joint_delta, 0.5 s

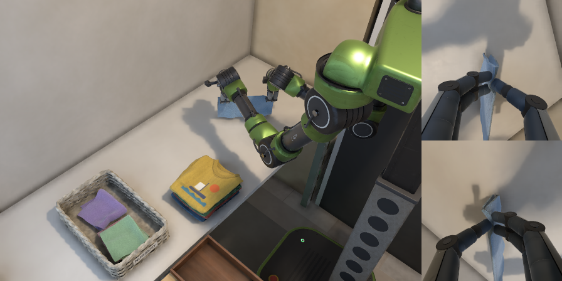R joints -16 -3 117 -48 -83 -124, 503 -218 958, 19 -20 -96, -66 70 -28, 0, tips 0 -8 142, 12 8 144, -12 8 144. L joints -24 23 83 24 -54 152, 646 -84 959, 18 -21 -96, 66 -70 28, 0, tips 0 7 142, 12 -8 144, -12 -8 144. Torso joints 687. Base. Camera -140 978 2050, 44 -54 -72, -77 -64 1

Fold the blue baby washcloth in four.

R424454472402518614500t500523486i500483491m500481491 L523420543579579421500t500478487i500517491m500518491 B500500500
